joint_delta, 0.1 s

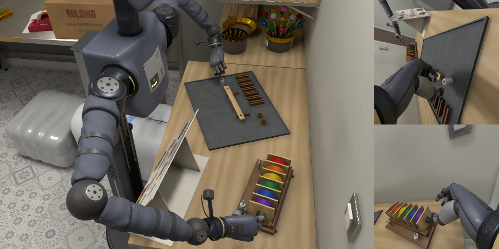R joints 73 73 -111 97 -140 -18 -87, 537 -277 188, 15 80 -58, 98 -6 17, 22, tips 15 21 124, 15 73 125, 6 44 74, -10 40 66, -21 39 59. L joints 86 110 -138 87 158 -54 -172, 210 539 65, 47 0 -88, 1 100 0, 20, tips 15 -23 124, 15 -71 126, 6 -44 74, -10 -40 66, -22 -39 60. Torso joints 844. Base. Camera 595 -914 1170, -27 67 -69, 94 33 -4

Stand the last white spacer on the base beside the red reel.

R500501500501500500500499t500499500i500500500m500500500r500500500l500500500 L504506494506508514505499t500500500i500500499m500500500r500500500l500500501 B500500500
